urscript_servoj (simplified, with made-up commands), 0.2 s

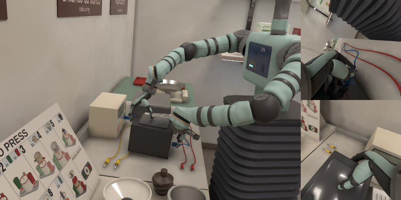R joints 81 18 -82 55 91 -56 102, 593 61 133, -21 54 -81, 89 -24 -39, 71, tips 12 -2 104, 18 81 105, 3 83 105. L joints 53 45 -70 81 130 -64 -82, 442 116 42, 15 -16 -97, 50 87 -7, 0, tips 15 -33 104, 14 -52 105, 5 -37 53. Torso joints 306. Base. Camera 760 1120 574, -17 -93 -31, -98 15 8
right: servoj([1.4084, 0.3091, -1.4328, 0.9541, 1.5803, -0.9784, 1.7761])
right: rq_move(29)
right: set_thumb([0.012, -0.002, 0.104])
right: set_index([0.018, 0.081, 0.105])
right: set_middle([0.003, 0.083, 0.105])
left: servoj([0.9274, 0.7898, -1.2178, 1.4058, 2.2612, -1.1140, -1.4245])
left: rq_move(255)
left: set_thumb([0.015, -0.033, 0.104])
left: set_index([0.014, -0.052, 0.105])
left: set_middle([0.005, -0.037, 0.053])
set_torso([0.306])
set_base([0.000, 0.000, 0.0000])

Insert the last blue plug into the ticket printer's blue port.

right: servoj([1.3935, 0.2874, -1.4227, 0.9426, 1.6287, -0.9967, 1.7570])
right: rq_move(76)
right: set_thumb([0.012, -0.001, 0.105])
right: set_index([0.016, 0.050, 0.104])
right: set_middle([0.003, 0.051, 0.101])
left: servoj([0.9397, 0.7722, -1.2106, 1.3749, 2.2635, -1.1136, -1.4269])
left: set_thumb([0.016, -0.055, 0.093])
left: set_index([0.018, -0.028, 0.094])
set_base([0.000, 0.000, -0.0002])
